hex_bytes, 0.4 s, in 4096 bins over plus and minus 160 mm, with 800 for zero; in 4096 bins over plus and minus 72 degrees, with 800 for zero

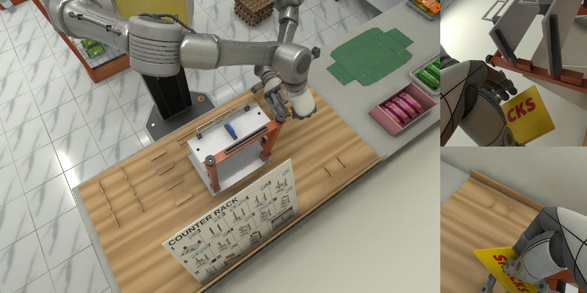R 249 700 427, 2 94 34, 51 29 -81, 0, tips 17 44 134, 18 58 135, 7 49 68, -11 46 60. L 216 748 432, 51 26 -82, 41 77 50, 81, tips 11 -2 134, 26 -99 135, 7 -99 136, -11 -44 71. Base. Camera 1701, -2 92 38, 100 2 0

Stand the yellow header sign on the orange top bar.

800800800800800800FFF8008008008008008008008008008008008007F28276967B48027F536A800800800800800800800800800800800800800800800
